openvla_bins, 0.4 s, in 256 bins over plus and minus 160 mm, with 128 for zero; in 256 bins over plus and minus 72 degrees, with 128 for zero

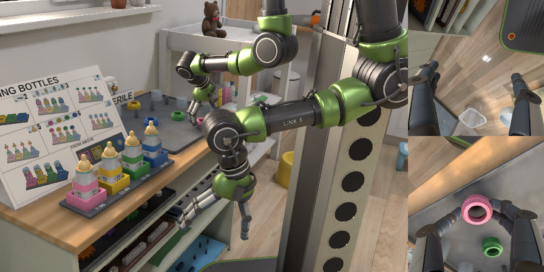R -4 -55 1481, -5 91 41, -81 20 -54, 46, tips 0 -31 145, 12 32 147, -12 31 147. L 24 204 873, -34 87 34, 92 25 29, 126, tips 0 75 145, 12 -74 147, -12 -74 147. Base. Camera 592, 5 -91 -41

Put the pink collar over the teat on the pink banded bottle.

84 127 80 130 103 117 62 128 128 128 128 127 128 128 127 128 128 128 128 128 128 128 255 128 128 128 128 128 128 128 128 128 128 128 128
